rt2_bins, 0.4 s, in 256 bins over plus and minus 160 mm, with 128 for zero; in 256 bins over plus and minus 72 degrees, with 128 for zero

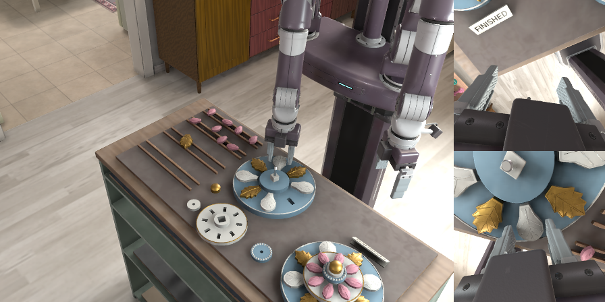R 334 10 924, -1 -1 -100, 53 -85 0, 49. L 294 327 1040, 0 0 -100, -58 -81 0, 94. Base. Camera 1132 648 1834, -51 -56 -66, -74 67 0

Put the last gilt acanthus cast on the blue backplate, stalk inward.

0 152 82 148 128 128 132 100 128 128 128 128 128 128 0 128 128 128
